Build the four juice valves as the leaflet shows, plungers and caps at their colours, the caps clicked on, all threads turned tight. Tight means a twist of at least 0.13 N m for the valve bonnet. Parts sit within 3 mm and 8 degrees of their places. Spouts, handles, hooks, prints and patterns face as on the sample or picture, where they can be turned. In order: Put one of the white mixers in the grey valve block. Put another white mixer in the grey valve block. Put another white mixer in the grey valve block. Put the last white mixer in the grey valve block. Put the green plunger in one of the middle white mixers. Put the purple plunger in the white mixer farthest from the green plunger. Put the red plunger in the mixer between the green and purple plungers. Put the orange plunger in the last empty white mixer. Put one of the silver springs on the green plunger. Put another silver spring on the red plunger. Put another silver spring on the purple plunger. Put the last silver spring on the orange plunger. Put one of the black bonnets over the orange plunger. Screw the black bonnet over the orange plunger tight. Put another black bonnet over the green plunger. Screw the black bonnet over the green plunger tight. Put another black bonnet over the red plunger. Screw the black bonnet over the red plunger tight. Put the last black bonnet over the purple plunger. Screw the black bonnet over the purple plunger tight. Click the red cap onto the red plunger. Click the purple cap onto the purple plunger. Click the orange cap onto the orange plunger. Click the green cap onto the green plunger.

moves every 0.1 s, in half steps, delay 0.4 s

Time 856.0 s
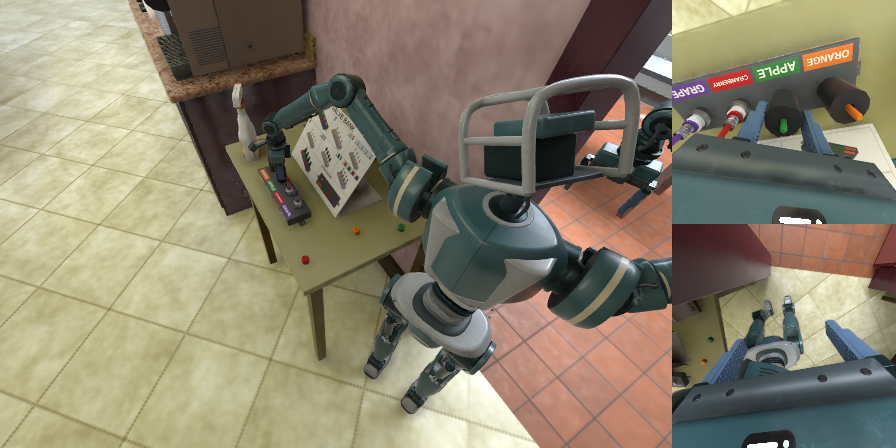C551 R657640380500600500575500434110e701606323 L449708478500600501490499599051e508612455

L500500500500394500500
L498500500500392500500
L498500500500392500500
L500500500498394500500
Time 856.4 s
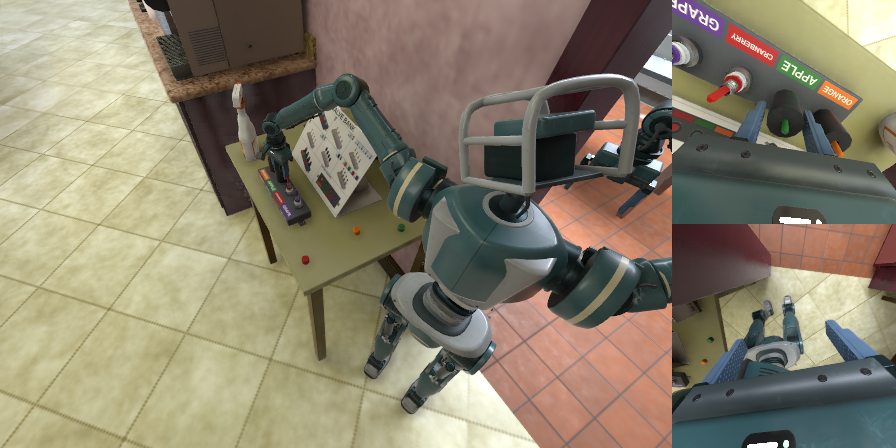C551 R657640380500600500575500434110e701606323 L449708478501600500425500566050e511615459

L500500500498394501500
L500500500500392502500
L498500500500392500500
L498500500500394500500
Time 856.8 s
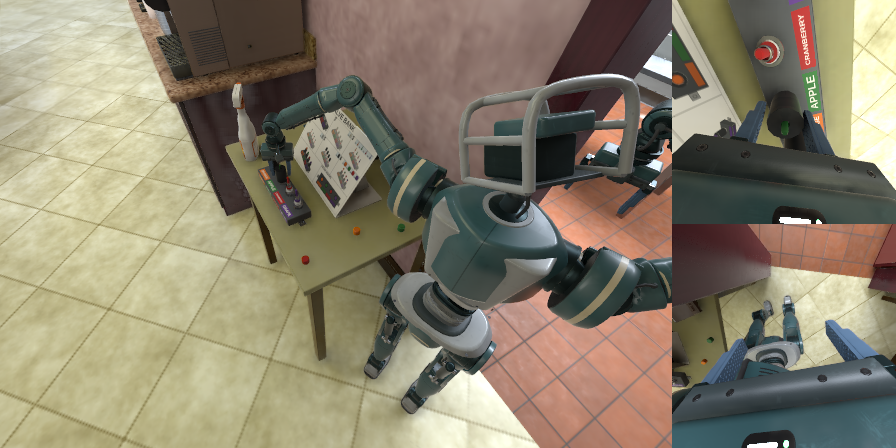C551 R657640380500600500575500434110e701606323 L449708478501600500400501491050e514619462

L498500500500394500500
L500498500500392500500
L500500500500392500500
L500500500500394500500
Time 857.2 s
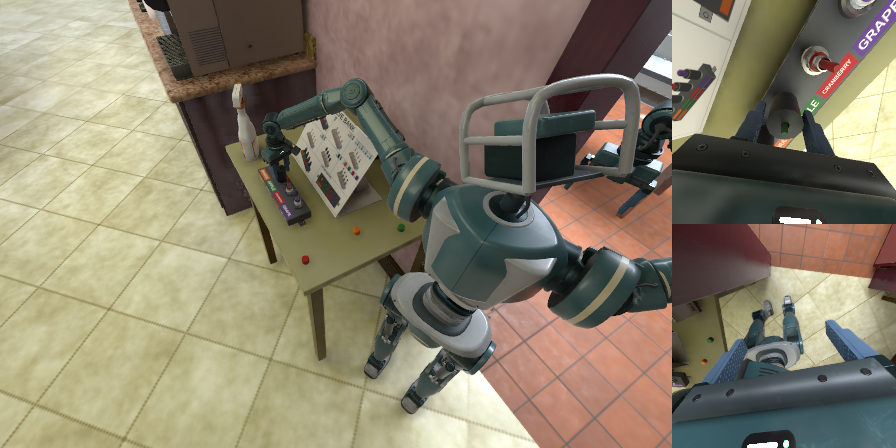C551 R657640380499600500575500434110e701606323 L449708478501600500439500421050e516623465

L500500500500394500500
L500500500500392500500
L500500500500392500500
L498500500498392500500
